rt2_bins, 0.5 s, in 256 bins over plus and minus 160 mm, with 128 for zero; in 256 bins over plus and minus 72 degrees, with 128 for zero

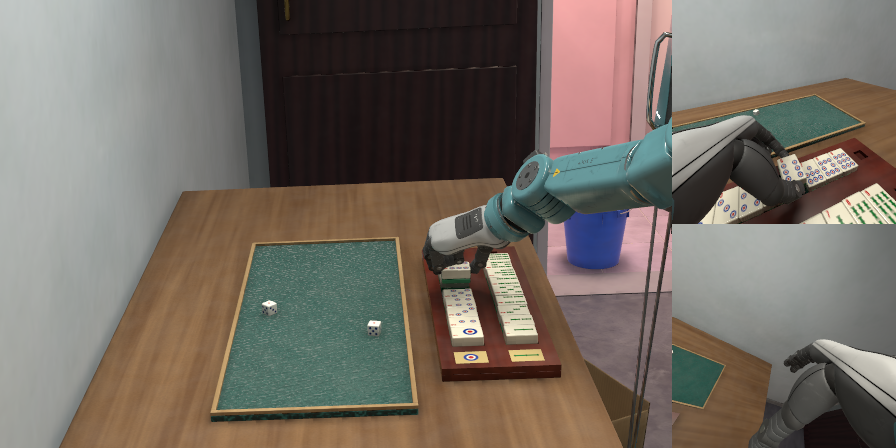R 470 24 1391, 0 0 -100, 100 0 0, 96, tips 15 -12 123, 21 106 124, 4 106 125. L 385 282 859, 20 -54 -82, -94 -35 0, 22, tips 15 -20 124, 15 -70 126, 7 -45 63. Base. Camera 33 1584 1424, 35 -87 -35, -93 -36 -5

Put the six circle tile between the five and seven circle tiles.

0 128 128 128 128 128 128 0 128 128 128 128 128 128 128 128 128 128 128 115 128 129 129 237 128 128 128 128 128 128 128 128 128 128 128 128
